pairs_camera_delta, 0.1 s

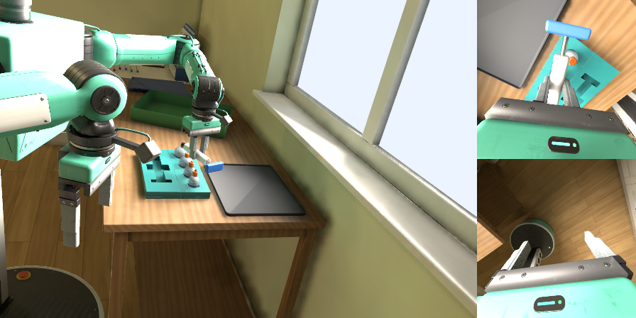R -236 92 652, -18 89 41, -11 40 -91, 110. L -126 -15 1263, -17 89 42, -77 14 -62, 25. Base. Camera 633, 18 -89 -41

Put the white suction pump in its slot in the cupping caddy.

R: rotation rx=-0.1 ry=+0.0 rz=-0.1 | L: position x=-55 y=-14 z=+10 rotation rx=-3.0 ry=+13.5 rz=+7.0 grip=-4 | base forward=+0 left=+0 turn_left=+0.0
